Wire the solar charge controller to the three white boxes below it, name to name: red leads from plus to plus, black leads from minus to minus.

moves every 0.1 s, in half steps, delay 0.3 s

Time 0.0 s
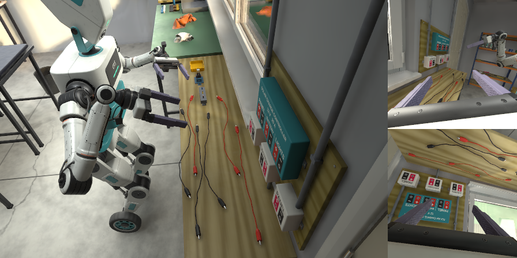C543 R479644429585550518479500598128e391664374 L464671532538507408413468461128e373694618

hold
R500496500 L500494500
R500482500e500482500 L500482500e500482500
R500464500e500466500 L500466500e500464498
R500452500e500452500 L500454500e500454500
R500448500e501446496 L500448500e503452503
R500450500e501448496 L500450500e503454503
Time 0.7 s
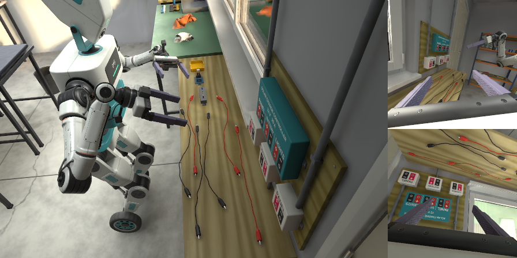C543 R479640429585550518479501598128e391660374 L464666532538507408413469461128e373690618

R500458500e500456500 L500456500e500458500
R500460500e500462502 L500460500e498460499
R500468500e499472504 L500468500e495462495
R500484500e497486505 L500484500e495476495
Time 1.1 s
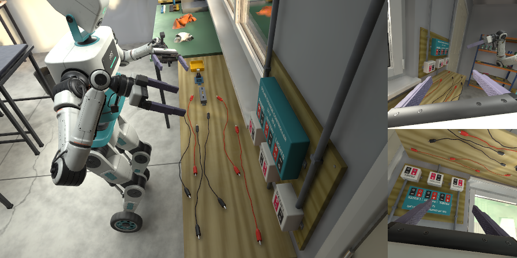C543 R479628429585550518479501598128e391648374 L464654532538507408413468461128e373680619

R500496500e499498502
hold
hold
hold
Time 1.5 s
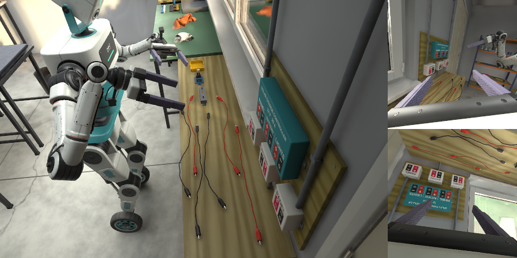C543 R478625429585550518479500598128e391645374 L464651532538507408413468461128e373675618

hold
B506500500
B520500500
B536500500
B545500500
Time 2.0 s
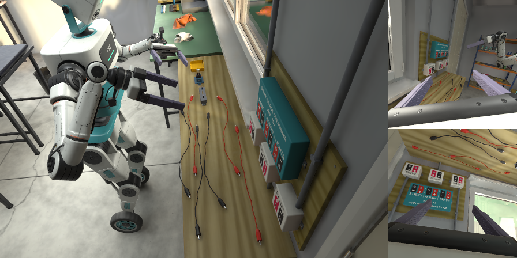C543 R479624429585550518479501598128e392645374 L465651532538507408413469461128e373675618

B544500500
B534500500
B518500500
hold
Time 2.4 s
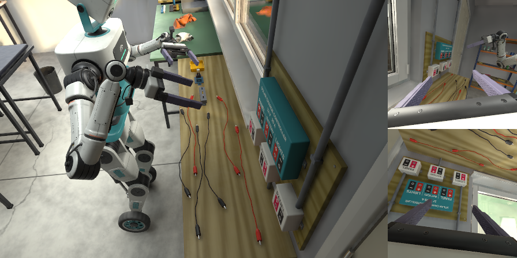C543 R497625429585550518479500598128e409645374 L483651532538507408413468461128e391675618

hold
hold
hold
hold
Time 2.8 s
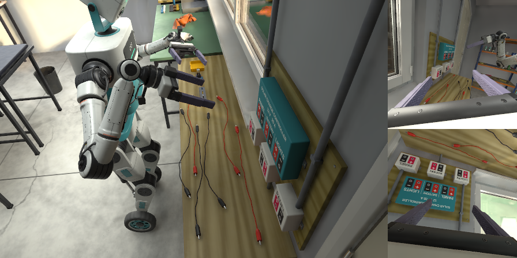C543 R501624429585550518479501598128e414645374 L487651532538507408413469462128e396675618

hold
hold
E510509
E527525
E542538
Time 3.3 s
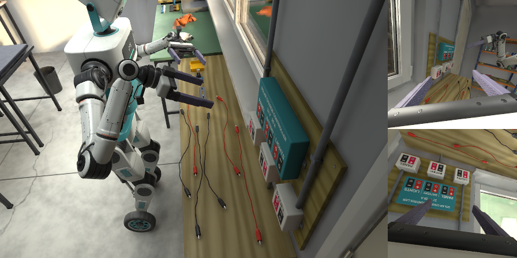C543 R501624429585550518479501598128e413645374 L487651532538507408413468461128e395675618

E539536
hold
hold
hold
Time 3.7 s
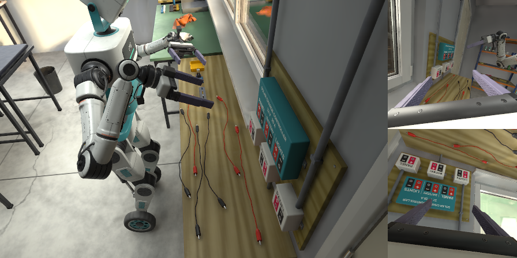C543 R501625429585550518479501598128e414645374 L487651532538507408413468461128e395675618

hold
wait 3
R501522522517492513460 L501474514
R502542546536482528460 L500444528
R500544566548474533460 L500426536
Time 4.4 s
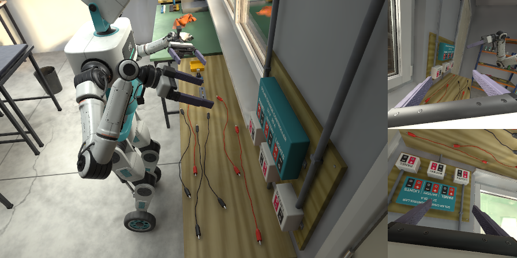C543 R501625429585550518479501598128e414645374 L487651532538507408413468461128e395675618

R490534581554470535500 L500416540
R483518587558468535460 L500418540
R479500589560468533460 L500426538
R477482589562468529460e535554546 L502438532
